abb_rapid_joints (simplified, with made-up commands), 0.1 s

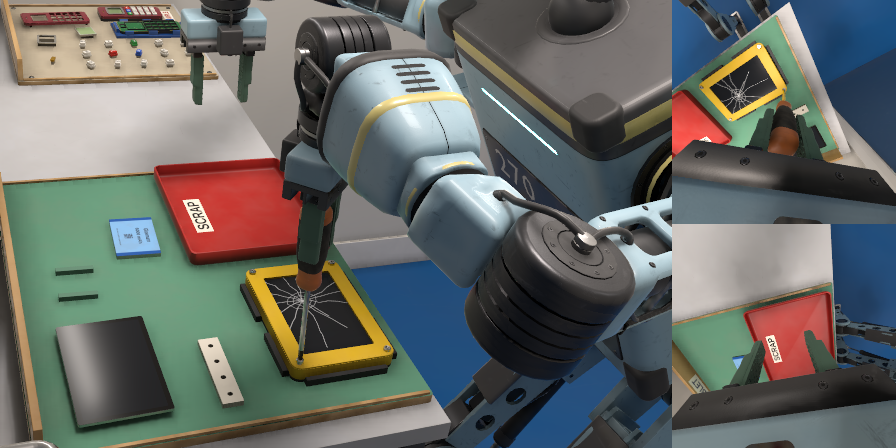R joints 105 72 -61 118 -85 107 -44, 417 -373 163, -2 -1 -100, -100 0 2, 56. L joints 125 26 -78 109 101 -101 -137, 433 76 198, 0 -1 -100, 67 74 -1, 29. Torso joints 387. Base. Camera 758 813 708, -36 -78 -52, -93 35 13
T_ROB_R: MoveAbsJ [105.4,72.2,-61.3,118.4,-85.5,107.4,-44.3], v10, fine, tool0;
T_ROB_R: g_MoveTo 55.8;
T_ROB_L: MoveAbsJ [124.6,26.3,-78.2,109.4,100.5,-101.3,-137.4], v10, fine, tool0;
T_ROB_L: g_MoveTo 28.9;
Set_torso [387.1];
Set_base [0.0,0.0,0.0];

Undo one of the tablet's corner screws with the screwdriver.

T_ROB_R: MoveAbsJ [106.2,72.1,-60.8,118.3,-85.0,108.1,-44.1], v40, fine, tool0;
T_ROB_L: MoveAbsJ [128.3,26.9,-81.7,109.5,102.7,-98.4,-141.0], v150, fine, tool0;
T_ROB_L: g_MoveTo 0.0;
Set_torso [383.4];
Set_base [-0.1,0.0,0.0];
